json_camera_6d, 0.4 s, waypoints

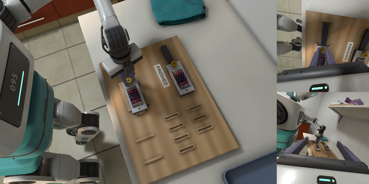R -144 247 474, 20 -87 46, 92 0 -39, 128. L -38 -45 897, 10 42 90, 81 -57 17, 22. Camera 849, -10 -42 -90
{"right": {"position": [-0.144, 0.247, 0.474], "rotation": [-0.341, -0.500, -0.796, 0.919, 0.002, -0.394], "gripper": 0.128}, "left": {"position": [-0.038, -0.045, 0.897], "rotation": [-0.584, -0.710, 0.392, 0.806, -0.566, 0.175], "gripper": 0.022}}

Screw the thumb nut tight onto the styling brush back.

{"right": {"position": [-0.144, 0.246, 0.474], "rotation": [-0.340, -0.500, -0.796, 0.919, 0.004, -0.395], "gripper": 0.128}, "left": {"position": [-0.038, -0.045, 0.897], "rotation": [-0.585, -0.709, 0.393, 0.805, -0.567, 0.175], "gripper": 0.037}}
